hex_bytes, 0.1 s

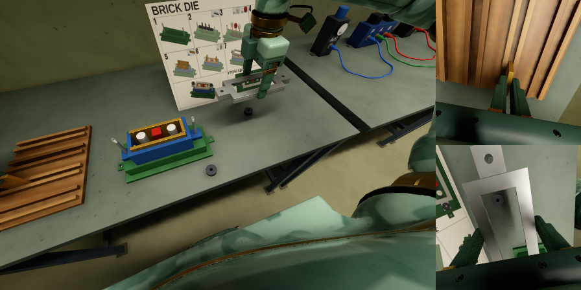R 99 251 357, 0 100 0, 35 0 -94, 80. L -511 323 113, 0 100 1, 35 1 -94, 7. Base. Camera 397, 0 85 53, 100 0 0

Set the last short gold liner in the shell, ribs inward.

8008008008008008005D5800800800800800800FFF800800800
